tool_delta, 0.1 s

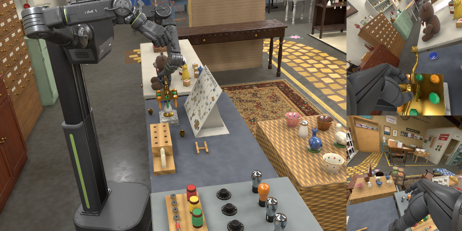R -56 338 1224, 28 87 39, 81 0 -58, 53, tips 12 -5 104, 12 84 105, 5 37 62, -8 34 55, -18 33 50. L -92 739 1808, 1 100 -1, 76 -2 -65, 18, tips 15 -24 104, 21 -54 105, 5 -54 105, -8 -36 47, -18 -35 43. Base. Camera 961, -3 46 89, 100 7 0

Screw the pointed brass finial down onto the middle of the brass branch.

R500500499500500500501t500500500i499499500m500500499l500500499 L498500500502500571485t497478492i498510497m499511496r500501501l500500500 B500500500
